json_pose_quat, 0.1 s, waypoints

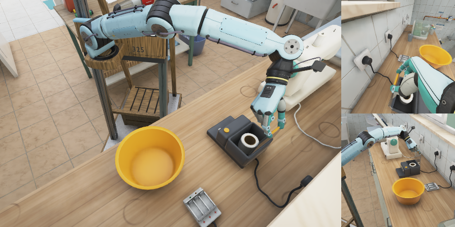R 632 670 207, 38 38 -84, 71 -71 0, 25, tips 15 19 125, 15 72 125, 6 45 63, -10 42 56, -22 42 51. Camera 1024 424 723, -62 -12 -78, -16 99 -2
{"arm": {"position": [0.632, 0.670, 0.207], "rotation": [0.107, -0.887, -0.366, -0.259], "gripper": 0.025, "thumb": [0.015, 0.019, 0.125], "index": [0.015, 0.072, 0.125], "middle": [0.006, 0.045, 0.063], "ring": [-0.010, 0.042, 0.056], "little": [-0.022, 0.042, 0.051]}}

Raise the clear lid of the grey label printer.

{"arm": {"position": [0.632, 0.671, 0.207], "rotation": [0.107, -0.887, -0.367, -0.259], "gripper": 0.027, "thumb": [0.015, 0.015, 0.125], "index": [0.015, 0.076, 0.125], "ring": [-0.010, 0.043, 0.056], "little": [-0.021, 0.040, 0.052]}}
